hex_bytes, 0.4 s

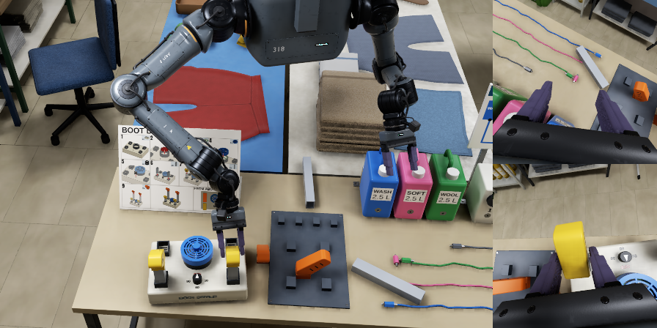R -37 1331 1020, 11 82 -56, -99 6 -11, 45. L 476 1227 1253, 18 79 -59, -96 0 -28, 70. Base. Camera 2383, 0 69 72, 100 0 0

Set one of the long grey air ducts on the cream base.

8018027AC8008008005C3800800800800800800407800800800
